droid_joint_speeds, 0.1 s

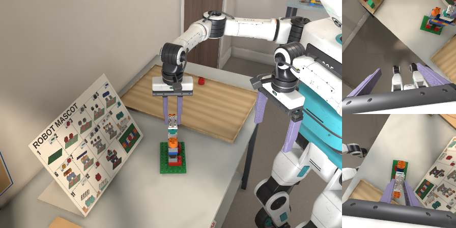R joints 94 33 -88 72 -88 95 -27, 564 -217 186, 0 0 -100, 92 -40 0, 31. L joints 109 25 -85 108 111 -97 85, 368 60 277, 0 0 -100, 0 -100 0, 128. Torso joints 352. Base. Camera 977 673 1001, -32 -71 -63, -91 42 0

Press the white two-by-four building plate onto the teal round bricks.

[-0.04, 0.00, -0.01, 0.00, -0.02, -0.04, -0.01, 1.00, 0.00, 0.00, 0.00, -0.01, 0.00, 0.00, -0.01, 0.00, 0.000, 0.000, 0.000, 0.00]
